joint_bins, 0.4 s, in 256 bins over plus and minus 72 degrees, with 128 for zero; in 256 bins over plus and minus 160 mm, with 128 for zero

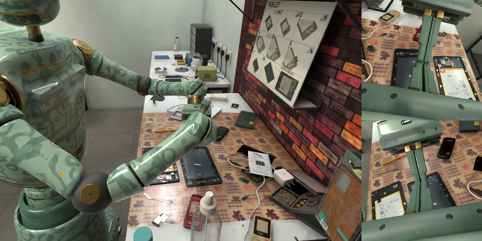R joints 66 15 -41 78 112 -92 -23, 591 11 130, -1 80 -60, 100 1 0, 1. L joints 65 25 -47 79 122 -81 -36, 591 33 116, 1 -85 -52, -100 -1 -1, 2. Torso joints 223. Base. Camera 567 -655 553, -4 87 -48, 100 5 1

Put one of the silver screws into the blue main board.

128 128 128 128 128 128 128 27 128 128 128 128 128 128 128 9 128 128 128 128
